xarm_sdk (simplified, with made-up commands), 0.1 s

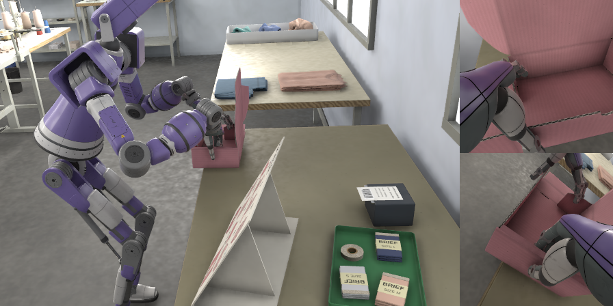R 437 -101 851, 1 -8 -100, 3 100 -8, 6, tips 15 41 123, 23 61 123, 6 62 124, -11 44 56. L 402 115 854, 2 -46 -89, -100 -6 1, 96, tips 0 2 123, 21 -129 107, 7 -136 104, -13 -134 102. Base. Camera 627 -1618 1579, -8 90 -43, 100 6 -5
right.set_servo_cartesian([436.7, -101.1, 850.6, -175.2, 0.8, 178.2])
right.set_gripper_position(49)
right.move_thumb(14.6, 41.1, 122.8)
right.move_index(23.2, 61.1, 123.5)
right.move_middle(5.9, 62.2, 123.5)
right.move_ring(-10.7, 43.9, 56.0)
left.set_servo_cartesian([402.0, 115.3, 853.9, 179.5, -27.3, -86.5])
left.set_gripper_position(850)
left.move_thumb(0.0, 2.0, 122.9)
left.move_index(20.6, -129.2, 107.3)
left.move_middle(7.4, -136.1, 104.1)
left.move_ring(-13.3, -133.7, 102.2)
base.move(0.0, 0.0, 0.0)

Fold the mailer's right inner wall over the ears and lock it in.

right.set_servo_cartesian([434.8, -97.1, 839.6, -176.0, 0.1, 177.7])
right.set_gripper_position(0)
right.move_thumb(18.7, 56.5, 116.6)
right.move_index(23.2, 60.1, 122.5)
right.move_middle(5.9, 61.2, 121.6)
right.move_ring(-10.4, 42.8, 55.8)
left.set_servo_cartesian([400.7, 114.5, 844.4, 176.3, -27.9, -85.0])
left.move_thumb(0.0, -1.4, 123.6)
left.move_index(21.5, -129.0, 107.5)
left.move_middle(-1.4, -129.5, 108.6)
left.move_ring(-8.7, -127.4, 106.5)
base.move(0.0, -0.1, 0.0)
